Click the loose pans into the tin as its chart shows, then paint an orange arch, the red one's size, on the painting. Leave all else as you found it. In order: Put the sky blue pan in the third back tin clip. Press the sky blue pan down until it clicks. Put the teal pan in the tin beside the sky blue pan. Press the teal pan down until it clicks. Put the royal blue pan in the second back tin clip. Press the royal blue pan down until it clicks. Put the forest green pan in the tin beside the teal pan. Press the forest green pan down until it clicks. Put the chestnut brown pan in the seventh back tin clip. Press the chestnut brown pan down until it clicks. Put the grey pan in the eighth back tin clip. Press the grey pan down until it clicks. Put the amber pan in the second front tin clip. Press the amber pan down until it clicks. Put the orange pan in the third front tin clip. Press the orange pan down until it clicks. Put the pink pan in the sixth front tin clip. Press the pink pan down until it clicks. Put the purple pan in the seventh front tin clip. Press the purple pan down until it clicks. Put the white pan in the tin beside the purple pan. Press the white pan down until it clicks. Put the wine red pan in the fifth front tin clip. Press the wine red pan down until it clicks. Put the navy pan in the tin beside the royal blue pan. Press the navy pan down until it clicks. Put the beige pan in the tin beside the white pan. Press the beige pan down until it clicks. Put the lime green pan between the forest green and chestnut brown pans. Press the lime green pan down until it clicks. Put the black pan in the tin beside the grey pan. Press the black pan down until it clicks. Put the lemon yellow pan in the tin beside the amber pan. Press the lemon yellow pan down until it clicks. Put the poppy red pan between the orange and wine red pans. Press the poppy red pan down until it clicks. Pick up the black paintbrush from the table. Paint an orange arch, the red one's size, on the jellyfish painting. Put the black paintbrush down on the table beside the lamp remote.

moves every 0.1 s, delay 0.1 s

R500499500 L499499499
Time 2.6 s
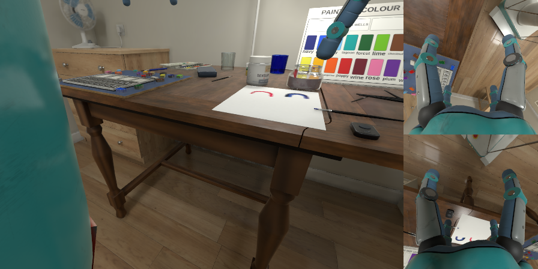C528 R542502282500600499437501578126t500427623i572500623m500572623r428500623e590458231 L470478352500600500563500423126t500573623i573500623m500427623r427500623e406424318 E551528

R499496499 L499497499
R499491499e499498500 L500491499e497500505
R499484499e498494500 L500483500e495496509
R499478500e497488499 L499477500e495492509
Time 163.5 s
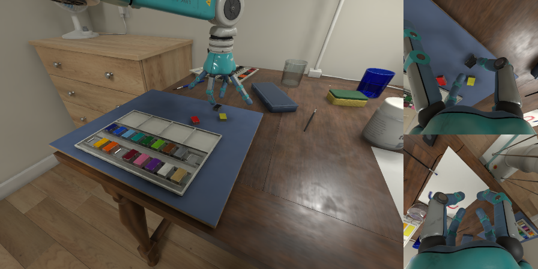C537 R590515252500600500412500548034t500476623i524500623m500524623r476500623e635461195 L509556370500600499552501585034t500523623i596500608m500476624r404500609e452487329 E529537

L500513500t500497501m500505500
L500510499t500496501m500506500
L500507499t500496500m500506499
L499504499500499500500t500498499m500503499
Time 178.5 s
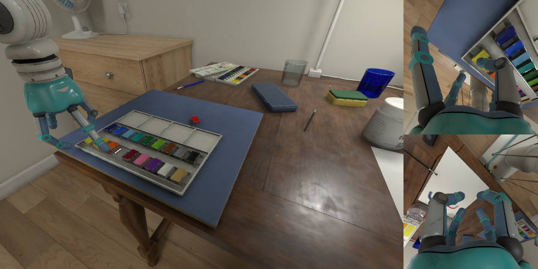C537 R590515252500600500412500548034t500476623i524500623m500524623r476500623e635462195 L433556322500600500543500590033t500523623i590500613m500477622r412500615e374465305 E529537

L500507500i504500496e502504503
L500509499r497500497e503505504
L499512498t500502501r495500495e503507504
L498512498r493500494
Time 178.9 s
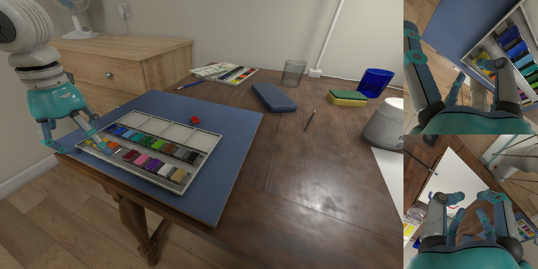C537 R590515252500600500412500548034t500476623i524500623m500524623r476500623e635462195 L433558323500600501543499590031t500521621i595500609m500476623r410500614e375466306 E529537

Lt500505504i500500501r493500494
Lt500507505i501500500
Lt500508506r498500498
L497508495t500510506
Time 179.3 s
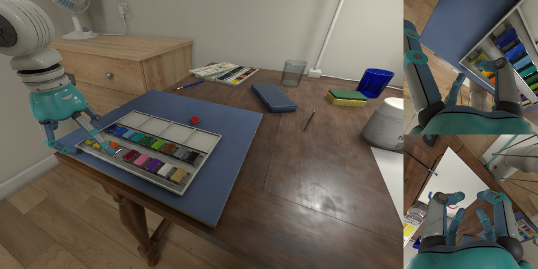C537 R590515252500600500412500548034t500476623i524500623m500524623r476500623e635462195 L433558324501600503543497590029t500519620i596500608m500476623r404500609e375466306 E529537

L497501496t500511506
L497494497t500511506
L498488499t500509504
L502483501499499500500
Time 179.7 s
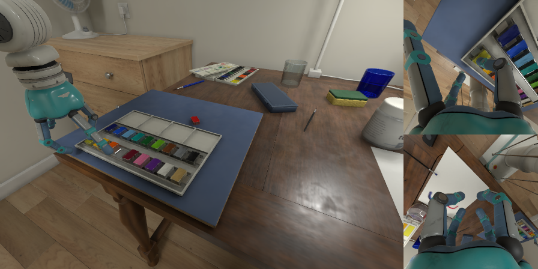C537 R590515252500600500412500548034t500476623i524500623m500524623r476500623e635462195 L432556322500600501543500590038t500528626i596500609m500476623r404500608e374463304 E529537

L514485506499495500500t500496498
L528491513500490500500t500494497
L542496520500485501500
L551498524500481501500
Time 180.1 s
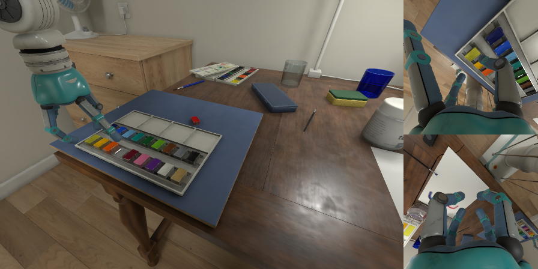C537 R590515252500600500412500548034t500476623i524500623m500524623r476500623e635462195 L441552326500600500534500594036t500525624i596500609m500476623r404500608e380469311 E529537

L555498525500479500500
L555498525500479500500
L555499524500479500500e550521526
L556499525501479500500
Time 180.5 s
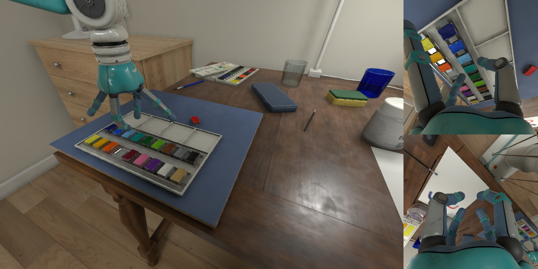C537 R590515252500600500412500548034t500476623i524500623m500524623r476500623e635461195 L464551337500600499503501600034t500524624i596500609m500476623r404500608e400481324 E529537

L555500525501479500500
L553502524501480500500
L542502519501484500500
L529502512501489500500
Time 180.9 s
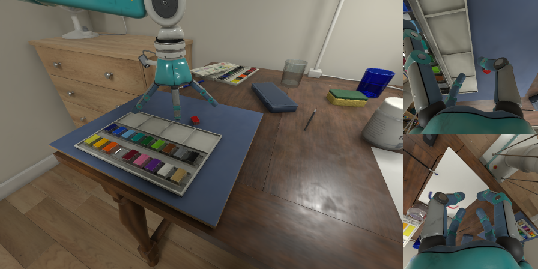C537 R590515252500600500412500548034t500476623i524500623m500524623r476500623e635461195 L488552348500600499473501596034t500524624i596500609m500476623r404500608e421487330 E529537

L514501506
hold
hold
hold
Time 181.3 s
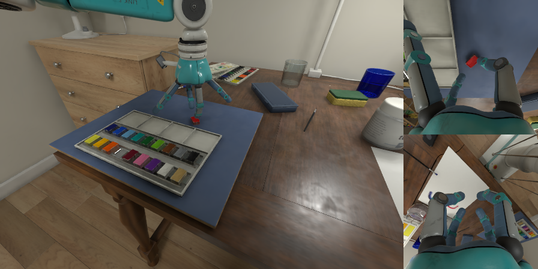C537 R590515252500600500412500548034t500476623i524500623m500524623r476500623e635462195 L493553351500600500466500594034t500524624i596500609m500476623r404500608e425488330 E529537

L500506500500498500500
L501512501500497500500
L501515501500497500500
L499513500t500495500m500505500
